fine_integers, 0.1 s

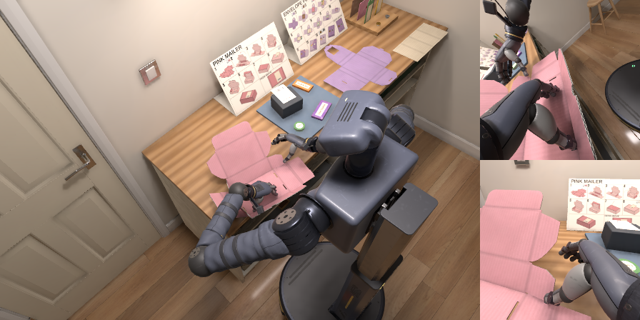R 485 -146 871, 37 55 -75, 93 -27 25, 84, tips 15 -3 124, 21 96 125, 4 96 126, -13 97 122, -27 96 107. L 368 70 837, 0 -2 -100, 6 100 -2, 96, tips 14 11 123, 21 -106 124, 5 -102 126, -12 -107 122, -28 -105 102. Base. Camera -182 535 2184, 48 -33 -82, -68 -73 -11
48472,-14581,87116,-21337,-17524,-9988,8415,1485,-271,12432,2126,9642,12545,419,9646,12550,-1253,9716,12182,-2742,9603,10655,36798,6957,83679,1019,31390,-292,9600,1380,1130,12262,2105,-10623,12402,547,-10230,12603,-1247,-10717,12177,-2806,-10454,10211,0,0,0

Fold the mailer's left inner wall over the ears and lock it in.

48531,-14625,87060,-21337,-17515,-9979,8452,1443,-259,12447,2121,9603,12546,421,9593,12549,-1248,9733,12180,-2815,9765,10631,35315,6241,82962,-223,31564,18,9600,1731,1074,12275,2099,-10538,12424,548,-11135,12544,-1240,-10631,12177,-2809,-10447,10234,2,1,-3
